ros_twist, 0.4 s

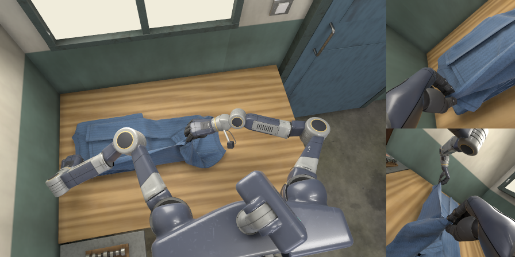R 427 95 168, 2 45 -89, 6 89 45, 0, tips 13 44 124, 22 54 127, 3 46 124, -12 47 122, -28 48 109. L 392 576 104, -1 0 -100, -100 0 1, 0, tips 14 -40 125, 19 -55 126, 4 -56 126, -12 -48 122, -28 -50 109. Base. Camera 0 174 1314, 38 -8 -92, -17 -98 2

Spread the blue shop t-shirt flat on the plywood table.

right_twist: {linear: {x: 0.104, y: -0.003, z: -0.072}, angular: {x: -0.21, y: 0.03, z: -0.23}}
right_gripper: {position: 0.000}
right_thumb: {thumb_x: 0.000, thumb_y: 0.000, thumb_z: 0.000}
right_index: {index_x: 0.000, index_y: 0.000, index_z: 0.000}
right_middle: {middle_x: 0.000, middle_y: 0.000, middle_z: 0.000}
right_ring: {ring_x: 0.000, ring_y: 0.000, ring_z: 0.000}
right_little: {little_x: 0.000, little_y: 0.000, little_z: 0.000}
left_twist: {linear: {x: 0.052, y: 0.001, z: -0.018}, angular: {x: 0.00, y: 0.00, z: 0.00}}
left_gripper: {position: 0.000}
left_thumb: {thumb_x: 0.000, thumb_y: 0.000, thumb_z: 0.000}
left_index: {index_x: 0.000, index_y: 0.000, index_z: 0.000}
left_middle: {middle_x: 0.000, middle_y: 0.000, middle_z: 0.000}
left_ring: {ring_x: 0.000, ring_y: 0.000, ring_z: 0.000}
left_little: {little_x: 0.000, little_y: 0.000, little_z: 0.000}
cmd_vel: {linear: {x: 0.000, y: 0.000}, angular: {z: 0.000}}
